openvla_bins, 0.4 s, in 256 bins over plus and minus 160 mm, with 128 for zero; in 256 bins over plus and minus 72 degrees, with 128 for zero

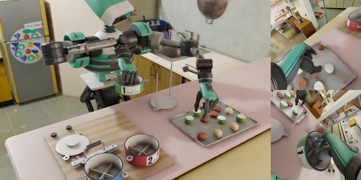R -31 -18 1270, -12 94 31, 51 32 -80, 0, tips 15 37 124, 23 55 122, 6 43 74, -10 40 66, -22 39 60. L 290 102 1183, -22 90 38, -31 -43 85, 32, tips 15 -15 125, 15 -79 125, 6 -43 74, -10 -40 66, -21 -39 60. Base. Camera 701, -1 -89 -45

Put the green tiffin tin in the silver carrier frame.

167 78 160 128 104 116 0 128 128 128 128 128 128 128 128 128 128 128 128 128 128 128 128 128 128 128 128 128 84 128 128 128 128 128 128 128 128 128 128 128 128 128 128 128 128 128 128
